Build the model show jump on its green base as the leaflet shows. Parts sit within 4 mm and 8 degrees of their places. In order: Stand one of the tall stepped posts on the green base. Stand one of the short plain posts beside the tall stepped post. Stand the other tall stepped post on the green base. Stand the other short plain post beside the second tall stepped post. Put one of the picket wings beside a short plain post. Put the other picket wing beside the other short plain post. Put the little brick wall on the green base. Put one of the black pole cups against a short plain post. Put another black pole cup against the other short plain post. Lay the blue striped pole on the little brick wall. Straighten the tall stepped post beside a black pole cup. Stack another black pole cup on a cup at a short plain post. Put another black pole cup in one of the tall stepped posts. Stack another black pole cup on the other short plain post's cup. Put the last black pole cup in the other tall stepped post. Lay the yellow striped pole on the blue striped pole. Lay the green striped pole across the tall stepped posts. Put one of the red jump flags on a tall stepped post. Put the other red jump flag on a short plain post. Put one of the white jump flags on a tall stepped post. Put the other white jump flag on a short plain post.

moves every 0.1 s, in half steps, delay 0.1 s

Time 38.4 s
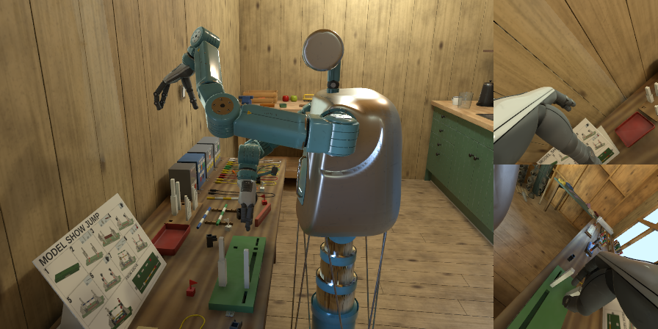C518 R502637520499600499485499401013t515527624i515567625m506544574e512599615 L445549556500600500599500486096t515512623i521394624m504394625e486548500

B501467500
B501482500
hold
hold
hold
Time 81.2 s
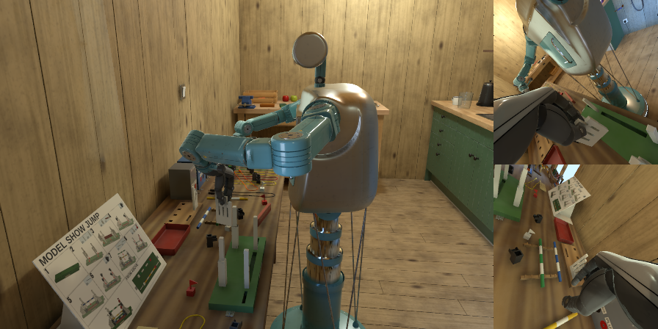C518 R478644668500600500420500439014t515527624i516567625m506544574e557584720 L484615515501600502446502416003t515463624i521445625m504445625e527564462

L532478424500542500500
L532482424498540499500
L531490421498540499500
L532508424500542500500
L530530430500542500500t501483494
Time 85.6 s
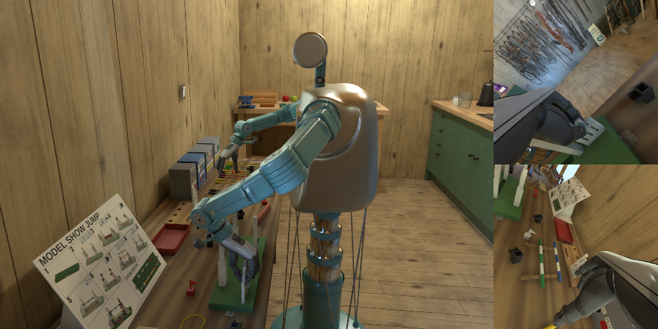C518 R478644668500600500420500439076t515496625i517599626m503576623e557584720 L498663484503600502401502516003t515463624i521445625m504445625e523575465

Rt500497499m501512499
hold
R491500496498506499500t500505501i501497500m500493500 Lt501491497i500506498m500503498
R476498489497514498500t500511501i500491500m500488500 Lt501500500i500501500m500501500
R451496479492528494500t500515501m500488500 Lt500501500i500499500m500499500
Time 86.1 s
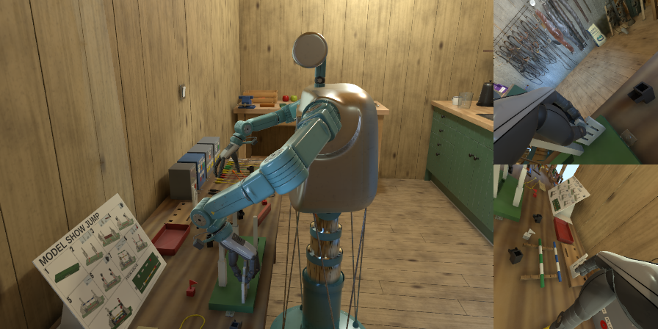C518 R477645668500600499420500441096t515489623i521600626m504604625e556584720 L498663484503600502401502516003t515463624i521445625m504445625e523575465

R427496468488544493500t500513500i500495498m500489500 Lt500502500i500498500m500498500
R408496456483558492500t500512500i500494499m500488500 Li500498500m500498500
R396494452479566494500t500513500i500489500m500488500 L500498500t500502500i500497500m500497500
R396496452480566497500t500513500i500488500m500488500e423540436 L500490500t500505500i500494500m500493500
R403500456481562498500t500511500i500488500m500488500e431534432 L500478500t500504500i500494500
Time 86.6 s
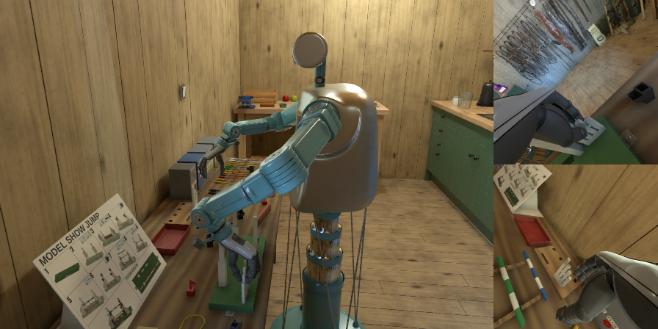C518 R457644658504599486402500478061t516509624i521587625m504583625e541594709 L498662484503600502401502516009t515466624i521442626m504442626e523575465

R423508463484548501500t500509500i500488500m500488500e448528439 L500458500500494500500
R449514475492528501500t500509500i500488500m500489500 L500436500500484500500
R474516488t500509500i500492500m500494500 L504420505500474500500
R491508496500502503500t500503500i500494500m500497500 L506412512500466500500
R498502499t500503500 L514422528500462500500
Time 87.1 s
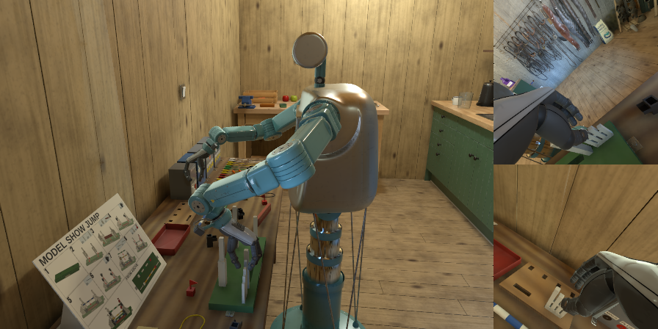C518 R440645649498597474401501513028t515525625i521569626m504566626e529600696 L498649484502600502400502506019t515470624i521436626m504436626e528570462

Rt500503499i500497499m500498499 L528442553500462500500
R500500500500500500500t500502500i500499500m500499500 L530466574500462500500
L521482586498462499500
L499492589498462499500
L470496585500462500500e462506514
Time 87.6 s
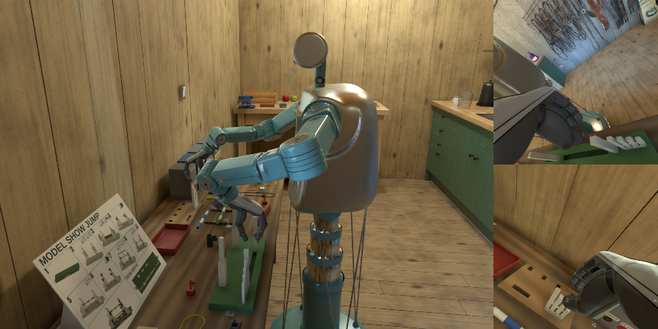C518 R440646649497597475401500513022t516528624i521565625m505565625e529600696 L504636499501600501404501471019t515470624i521436626m504436626e533565459

L452508574500462500500e452512521
L447528561500462500500
L460544540500470500500
L478544519500482503500
L492532507
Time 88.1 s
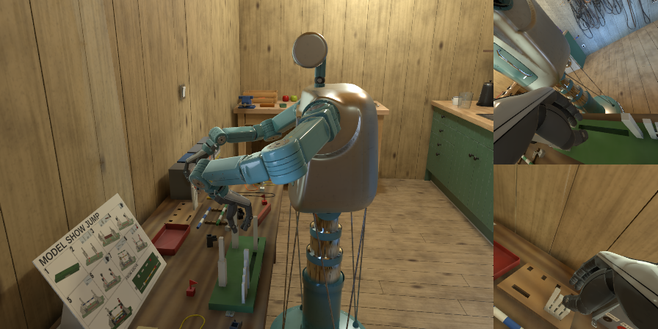C518 R439646649497597475401500513022t516528625i521565626m505565626e529600696 L494640516501600500419501442019t515470624i521436626m504436626e523570465

hold
L500504500500500500500
hold
hold
R501520498t500502500i500498500m500499500
R503540500t500507498i500495499m500497499
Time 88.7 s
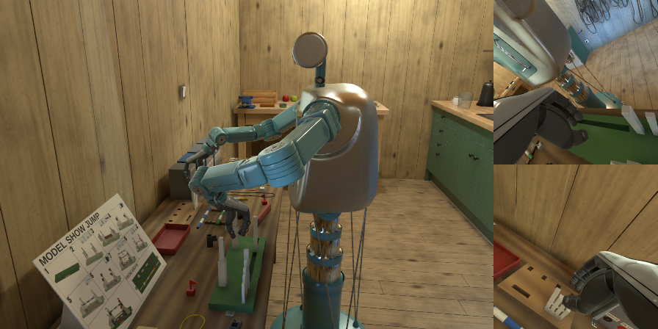C518 R440646649497597475401500513022t516528625i521565626m505565626e529600696 L493644517500600500420500439019t515470624i521436626m504436626e522571465

R504558498t500503499i500498499m500499499
R500564500t499500500i501500500m500499500
R501560498
R500546500
R502526501
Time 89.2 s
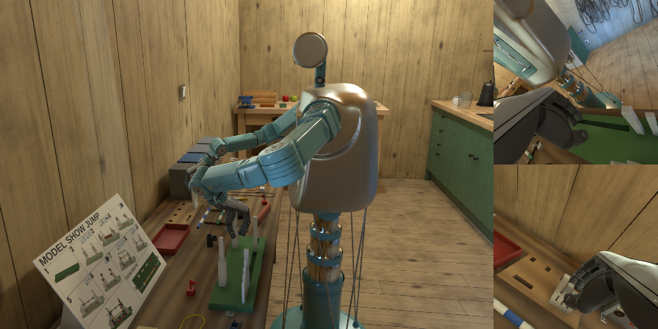C518 R440660649497597475401500513017t515531624i521563625m505563625e530605692 L493644517500600500420500440019t515470624i521436626m504436626e522571465

R500508500
hold
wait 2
Rt500502500i500497500m500497500
Rt500504500i500495500m500495500
Rt500504500i500495500m500495500
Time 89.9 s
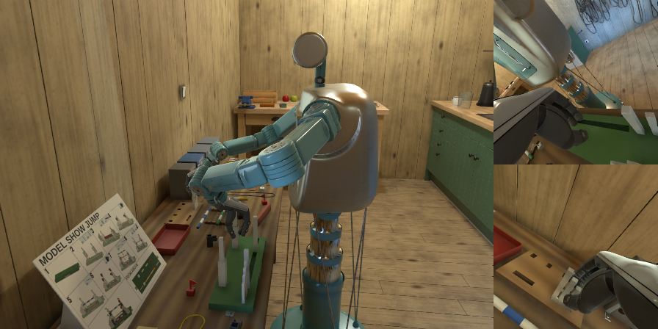C518 R440663649497597475401500513017t515531624i522563625m505563625e531606691 L493644517500600500420500440019t515470624i521436626m504436626e522571465

Rt500504500i500495500m500495500
Rt500504500i500495500m500495500
Rt500504500i500494500m500495500
Rt500499500i499494500m500499500
Rt501504499i499497499m500498499
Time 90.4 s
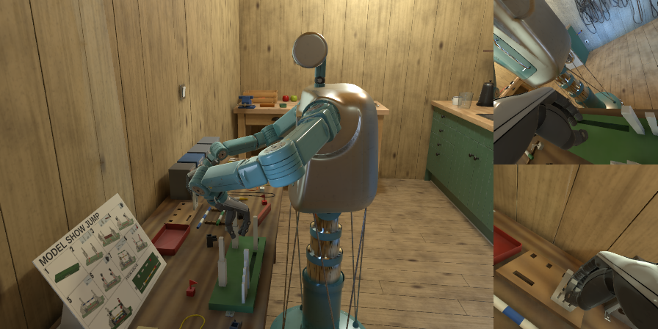C518 R440663649497597475401500513006t515535625i522556626m505556626e531606691 L493644517500600500420500440019t515470624i521436626m504436626e522571465

Rt501512496i499494497m500497498
Rt502519493i499491495m500495497
R500498500t502519493i499490495m500494497
R500486500i499489495m500493497
R501474498
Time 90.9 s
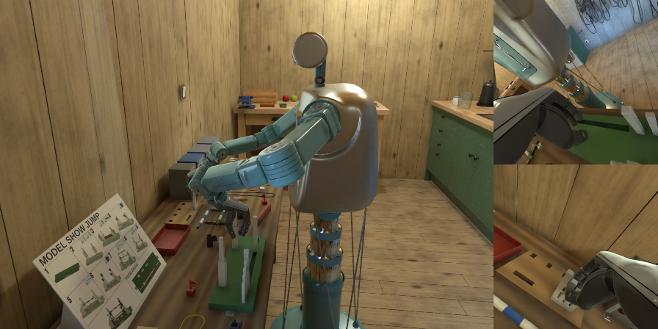C518 R440663649497597475401500513003t515537624i521554625m504555625e531606691 L493644517500600500420500440019t515470624i521436626m504436626e522571465

R503470490
R505468476
R510468453
R516466432
R521466418e482504477
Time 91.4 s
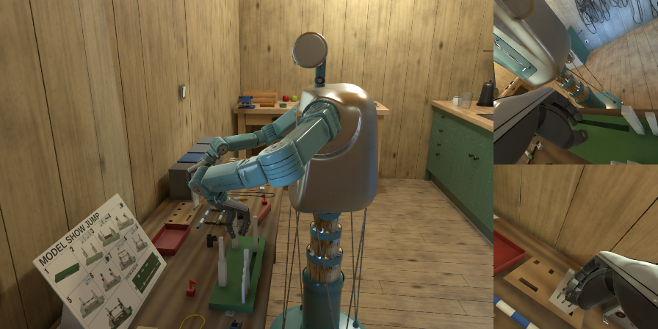C518 R441655644496597475401500513003t515537624i521554625m504554625e530606691 L493644517500600500420500440019t515470624i521436626m504436626e522571465

R523466415
R521468418
R518470426498500499500
R513478445
R509486464
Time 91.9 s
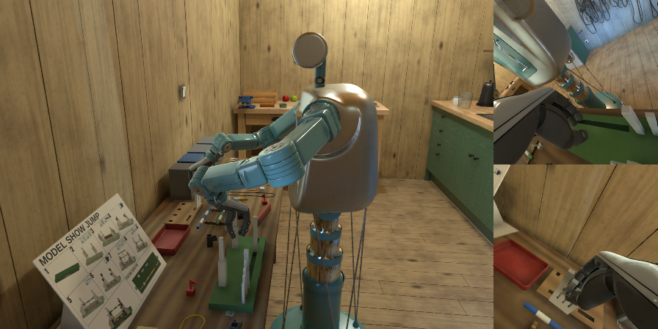C518 R447647623497597474401500514003t515537624i521554625m504554625e525607683 L493644517500600500420500440019t515470624i521436626m504436626e522571465

R505492484
hold
R500500500
hold
B499500500
B492498500
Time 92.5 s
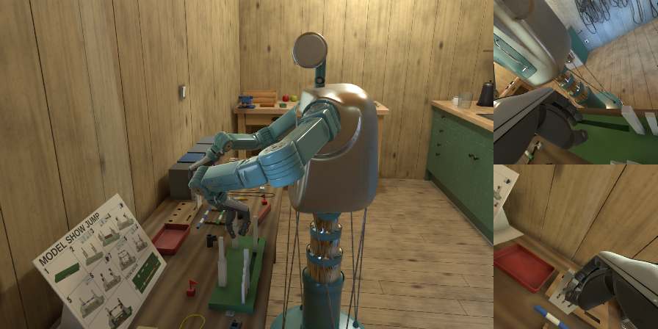C518 R448644618497597474401500513003t515537624i521554625m504554625e524608681 L493644517500600500420500440019t515470624i521436626m504436626e522571465

B480495500
B466491500
B454488499
B447486499
B444485499
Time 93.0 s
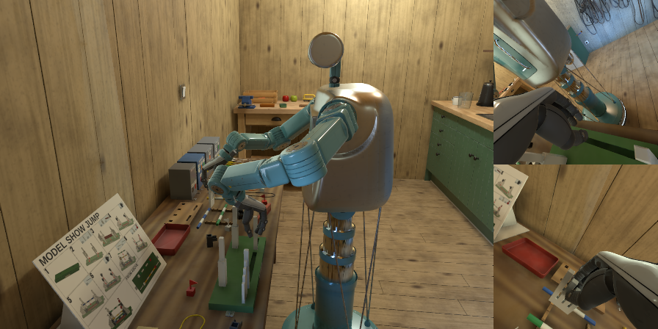C518 R465645620497597474401500514003t515537624i521554625m504554625e538608682 L509644519500600500420500440019t515470624i521436626m504436626e535571467

B444485500
B449486500
B457488499
Rt501518494 B469491499
B483495500
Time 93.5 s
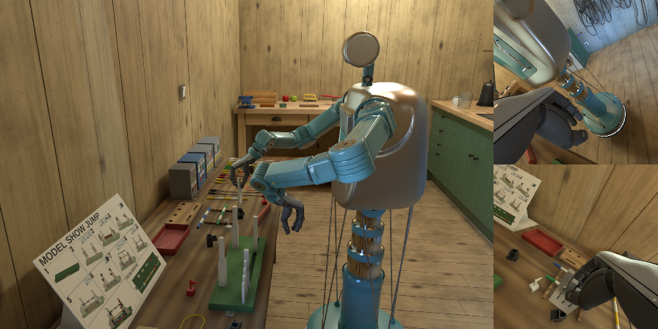C518 R494644624496597474401500514003t515537624i521554625m504554625e567608686 L538644523500600500420500440019t515470624i521436626m504436626e565571471

hold
hold
hold
hold
hold
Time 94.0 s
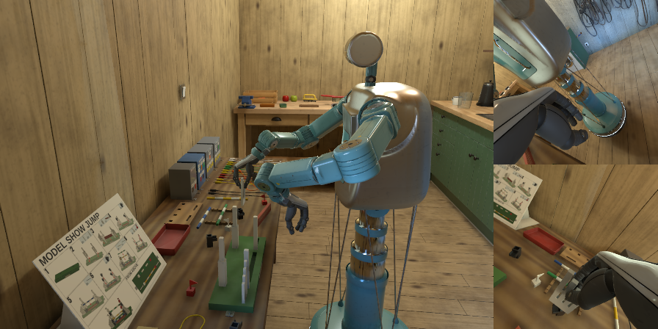C518 R495645624497597474401500514003t514537624i521555625m504554625e571608687 L540644524500600500420500440019t515470624i521436626m504436626e569571471

hold
hold
R503500482
R509500462
R514502434500498500500
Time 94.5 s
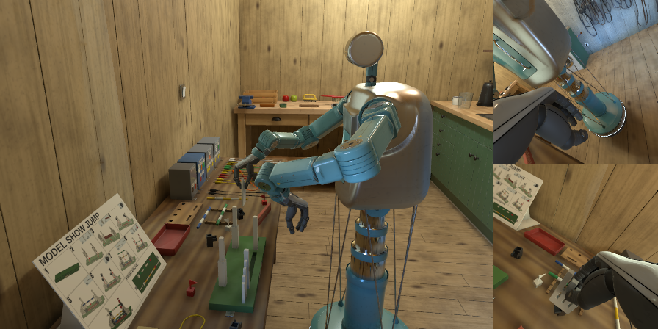C518 R496644622497596474401500514003t514537624i521555625m504554625e571608686 L540644524500600500420500440019t515470624i521436626m504436626e569571472

R520502413
R524502398502498501500
R525502392502498501500e480506423
R524502391502498501500
R523502392500498500500
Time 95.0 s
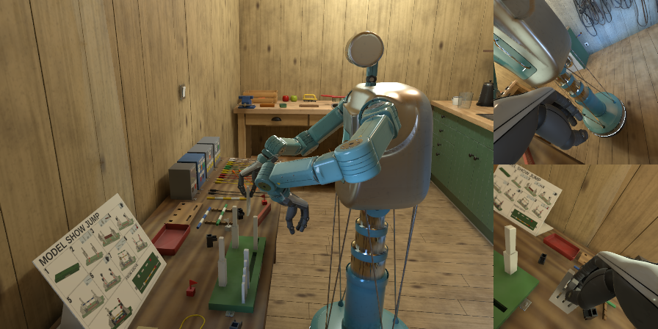C518 R502645598497597475401500512003t514537624i521555625m504554625e567611670 L540644524500600500420500440019t515470624i521436626m504436626e569571472

R524506391500496500500e489496414
R524514393e482480424
R520530406502498501500e475468437
R517546423500498500500e478466446
R510548453500498500500e486476465
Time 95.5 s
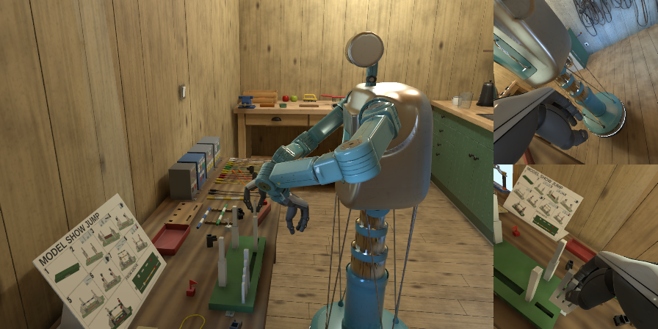C518 R508650571497597476400499510003t514537624i521555625m504554625e563607650 L540644524500600500420500440019t515470624i521436626m504436626e569571472

R504538481e492484484
R502522497e497494498
hold
R500502500
hold
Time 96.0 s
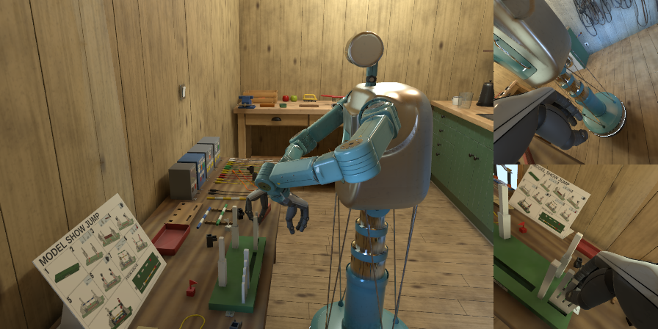C518 R509657566497597476400499509003t514537624i521555625m504554625e561604645 L540644524500600500420500440019t515470624i521436626m504436626e569571472

hold
hold
R500504500501500498500
R500508500502502497500
R501508498
R501506498
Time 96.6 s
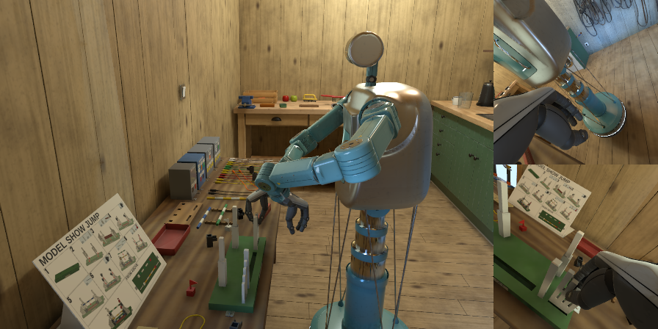C518 R509658566498597477400501510003t514537624i521555625m504554625e561604644 L540644524500600500420500440019t515470624i521436626m504436626e569571472

R500508500
R500510500
R500512500
R500512500
R500512500
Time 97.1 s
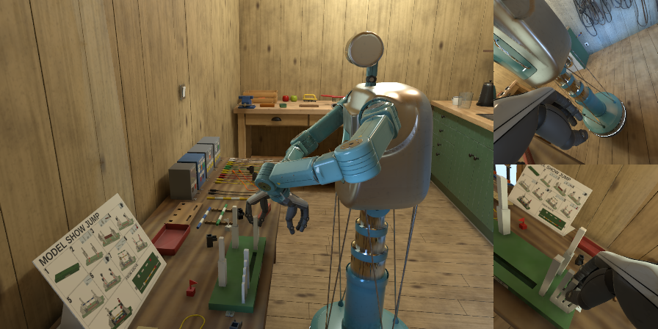C518 R509661566498597477400501510003t514537624i521555625m504554625e562605643 L540644524500600500420500440019t515470624i521436626m504436626e569571472

R500512500t500518493i500489496
R500510500
R500506500
hold
R500502500
hold
Rt500514495i499491497m500495497 Lt500502501i500498500m500498500
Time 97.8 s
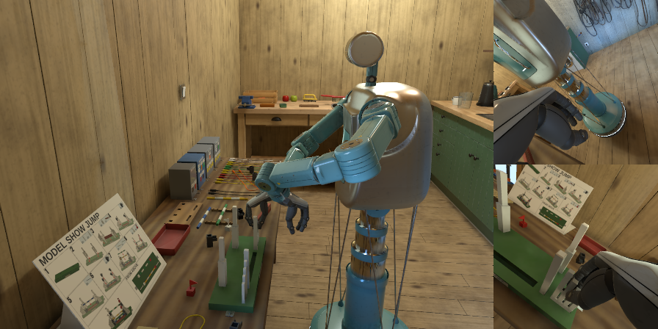C518 R509663566498597477400501510003t514537624i522555625m504555626e563605642 L540644524500600500420500440019t515470624i521436626m504436626e569571472

Rt500505498i500497499m500498499 Lt500505501i500495500m500495500
Rt500499500i500501500m500501500 Lt500504500m500496500
Rt500499500i500501500
Rt500499500i500502500m500502500
Rt500498500i500502500m500502500
Rt500495500i500506500m500506500
Rt501493500i500508500m500508500
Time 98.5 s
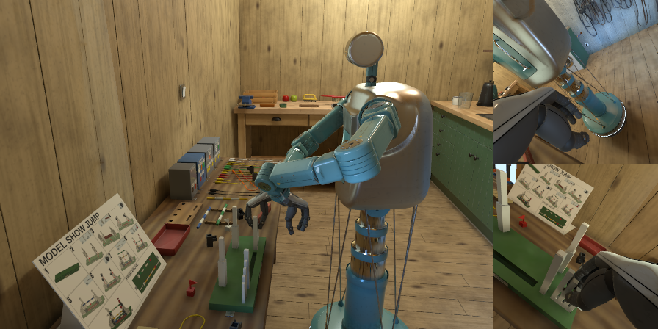C518 R509663566498597477400501510008t514534624i522557626m504557626e563606642 L540644524500600500420500440028t515474624i521431626m504432626e569571472

Rt501496500i499506500
Rm500503500
hold
hold
hold
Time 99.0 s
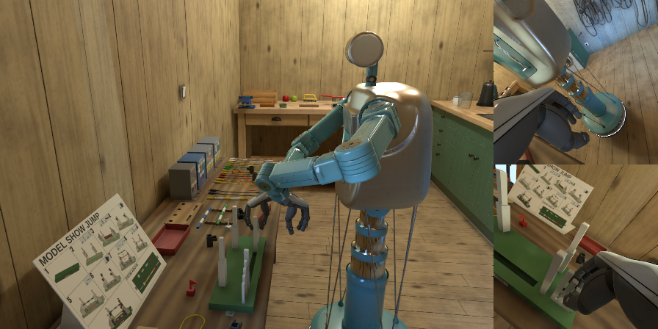C518 R509663566498597477400501510020t515529624i521564626m504564626e563606642 L540644524500600500420500440028t515474624i521431626m504432626e569571472

R500498500
R500496500
R500486500
R499470502 L499500502
R501448506501506498500e483480510 L497502518500490500500
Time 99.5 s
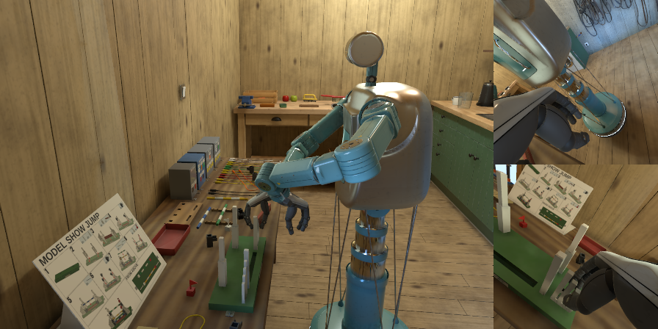C518 R509662566498597477400501510020t515529624i521564626m504564626e562605642 L540644524500600500420500440028t515474624i521431626m504432626e569571472

R499430514504512498500e473466513 L494506535500478500500
R498436546506516499500e470462537 L489510554500468500500
R499456582506520499500e478476563 L486514569500460500500
R500476604507522498500e490492577 L484514578500456500500
R499488612507522498500e500502577 L484514578500454500500
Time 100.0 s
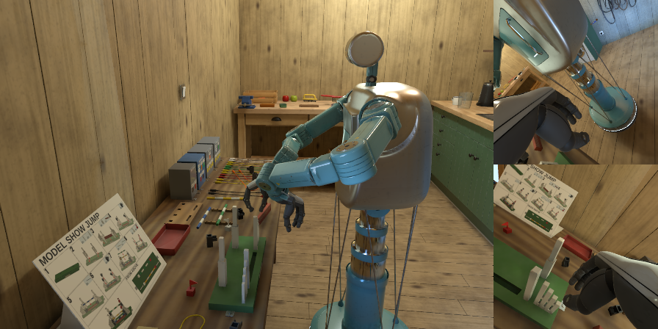C518 R508647576496598480402501521020t515529624i521564626m504564626e557599651 L538646534500600500435500424028t515474624i521431626m504432626e566573473

R499496612507522498500e507504578 L484514575502454501500
R499500612507524498500e510502574 L484514578502454501500
R499500612508524496500e512498571 L484516578500454500500
R499500612508522496500e515496571 L484516575500454500500
R499500612505522496500e518494570 L484514575499454502500
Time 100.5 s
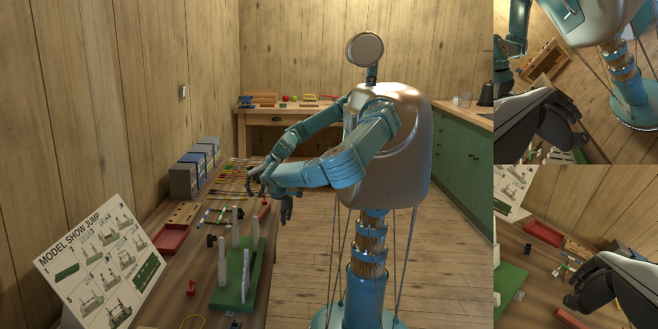C518 R508646605495599486409501541020t515529624i521564626m504564626e558599671 L533650555501600500472500404028t515474624i521431626m504432626e561577478

R501500610505522496500 L486514576499454502500
R499498612508522496500 L484514578502454501500
R498498610508522496500 L486514576502454501500
R498500610505524496500e526486559 L486514576500454500500
R499498609505524496500e527482557 L484514578500454500500
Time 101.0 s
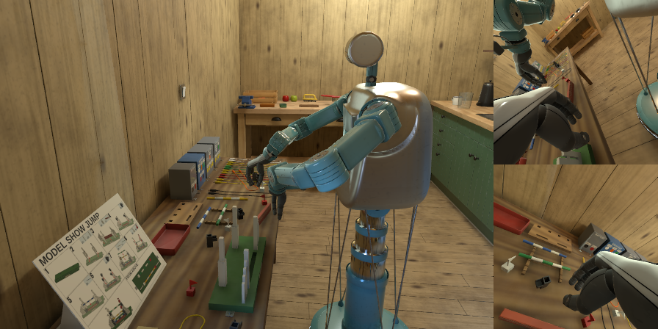C518 R508645635496600493419501558020t515529624i521564626m504564626e564597689 L529654575500600500513499401028t515474624i521431626m504432626e553583487

R499498612506522495500e529482554 L483514577502454501500
R498498610506522495500e530482550 L483514577502454501500
R498500606505522496500e528482546 L483514577500452500500
R499500599505520496500 L483514577499452502500
R498498576502516497500 L482516574499454502500
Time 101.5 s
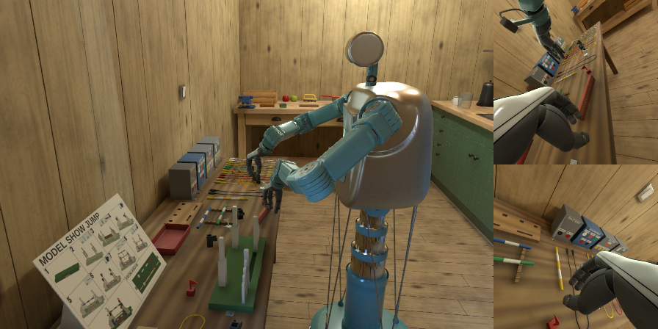C518 R508645664499600498433501574020t515529624i521564626m504564626e572593703 L525658596501600500552500414028t515474624i521431626m504432626e548598504

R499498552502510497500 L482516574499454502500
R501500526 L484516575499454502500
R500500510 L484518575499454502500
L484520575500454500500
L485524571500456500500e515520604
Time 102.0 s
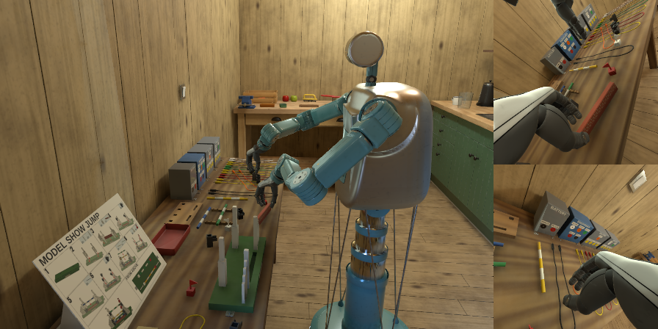C518 R508645677501600500439501579020t515529624i521564626m504564626e575591708 L520662616500600500582500443028t515474624i521431626m504432626e549610529

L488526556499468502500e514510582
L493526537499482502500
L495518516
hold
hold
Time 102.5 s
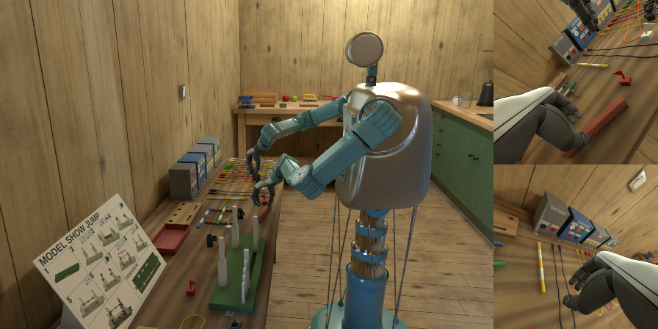C518 R508645677501600500439501579020t515529624i521564626m504564626e575591708 L518668629501600500593499464028t515474624i521431626m504432626e553614548

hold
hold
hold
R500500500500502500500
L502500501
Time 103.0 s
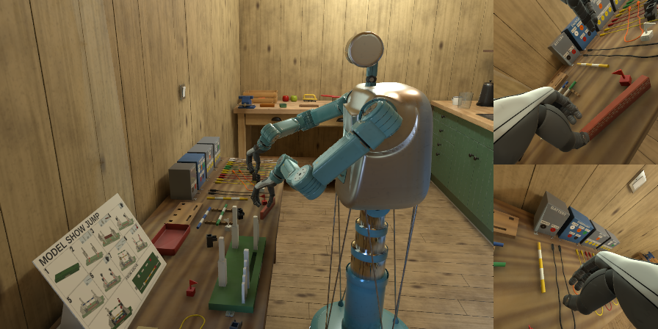C518 R508645677501600500439501579020t515529624i521564626m504564626e575591708 L518668629500600500593500464028t515474624i521431626m504432626e553614548

R500500513 L506496515
R503500530 L511492533
R508500553 L517488555e497482550
R512500571 L523490567e490468564
R513500587 L521498558e491468558
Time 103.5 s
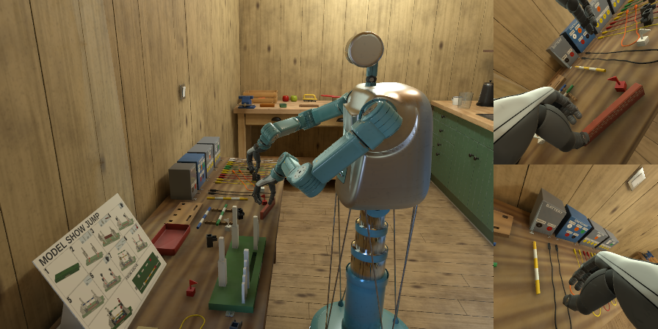C518 R508645682501600500440501580020t515529624i521564626m504564626e578590711 L520667635500600500593500464028t515474624i521431626m504432626e553612554

R512500594 L513508540502498501500e502482541
R513498590 L506508519
R512498581500500503500 L502504507
R509500562
R506500542
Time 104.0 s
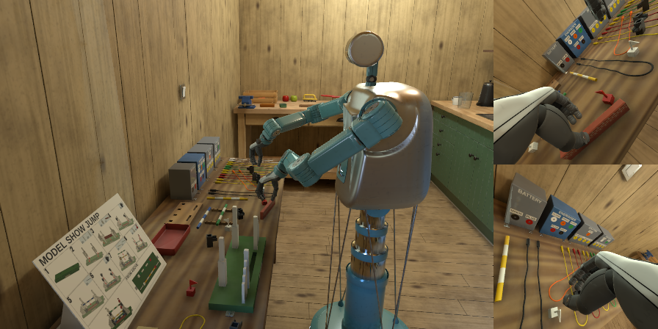C518 R512645705500600500440500580020t515529624i521564626m504564626e590584721 L523667645500600500594500465028t515474624i521431626m504432626e553608563

R502500521
hold
R500500500
hold
hold
L501494506
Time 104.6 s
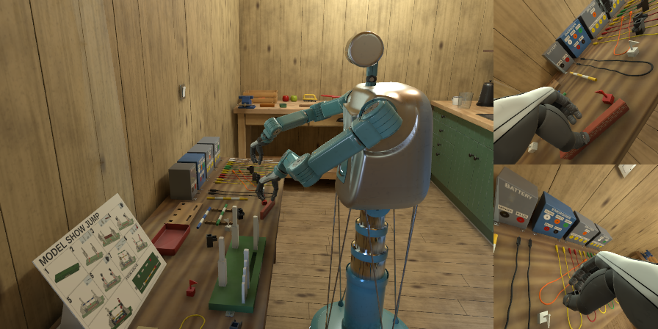C518 R512645711500600500440500580020t515529624i521564626m504564626e593583723 L523667645500600501594500465028t515474624i521431626m504432626e553608563

L503490510498502499500
L503496510
L502508507
hold
L500504500
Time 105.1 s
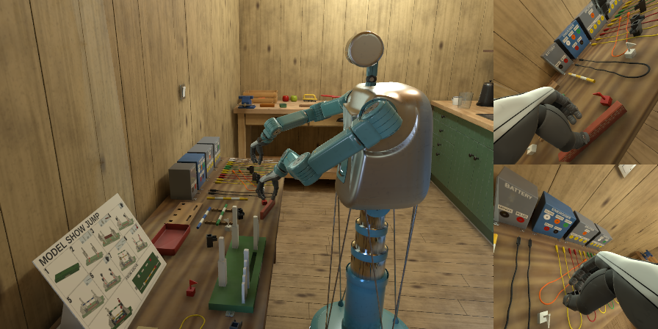C518 R512645711500600500440500580020t515529624i521564626m504564626e593583723 L524667646500600500593500464028t515474624i521431626m504432626e553607565

L500502500
hold
L500502500t500499500i500502500m500502500
L500516500t501496499i500503499m500502499
L501532498499498502500t500499500i500502500m500501500
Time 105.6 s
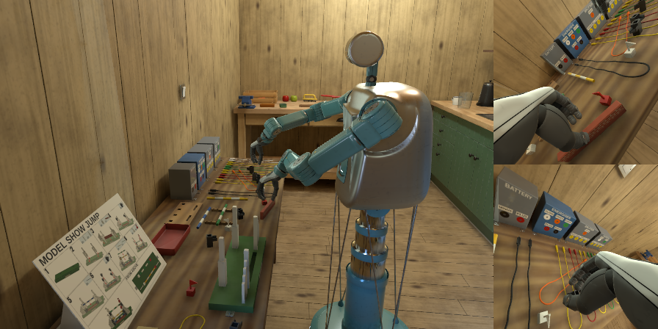C518 R512645711500600500440500580020t515529624i521564626m504564626e593583723 L523668646500600500593500464027t515474624i521432626m504433626e553608565

L503540500
L500538500
L500526500
L500510500
hold
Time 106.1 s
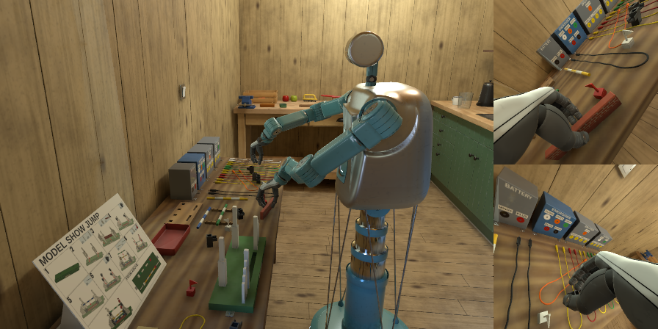C518 R512645711500600500440500580020t515529624i521564626m504564626e593583723 L524676646500600499594500465025t515473624i521434626m504433626e557610567

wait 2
Lt500498500i500503500m500503500
Lt500496500i500506500m500505500
Lt500496500i500506500m500506500
Lt500496500i500506500m500506500
Lt500496500i500506500m500506500
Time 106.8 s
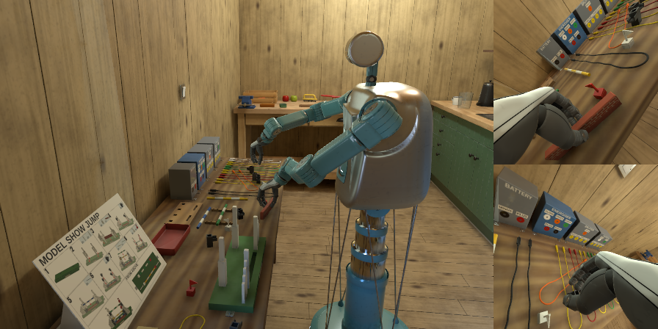C518 R512645711500600500440500580020t515529624i521564626m504564626e593583723 L524676646500600499594500465016t515470624i521439626m504438626e557610567

Lt500496500i500506500m500506500
Lt501500500i500502499m500501499
Lt501493498i499505498m500502499
Lt501486495i499508496m500503497
Lt502480493i499512495m500505497
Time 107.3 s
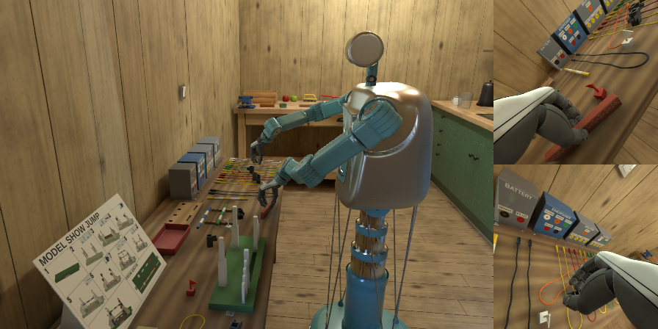C518 R512645711500600500440500580020t515529624i521564626m504564626e593583723 L524676646500600499594500465011t515468624i521443626m504442625e557610567

Lt502482494m500506497
L500490500
L500480500
L498466499i499512495m501506498
L500458500e482486491
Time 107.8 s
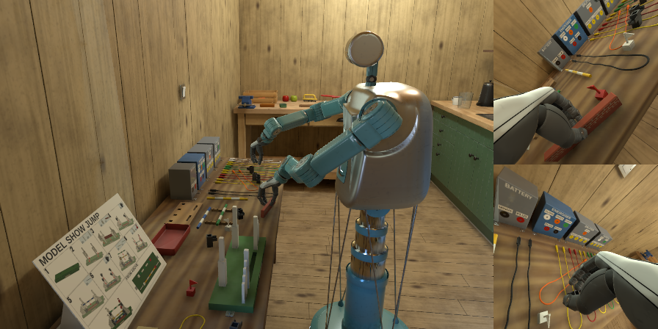C518 R512645711500600500440500580020t515529624i521564626m504564626e593583723 L524674646500600499594500465009t515467624i521443625m504442625e556610566

L500462500
L500474500
L500486500
hold
hold
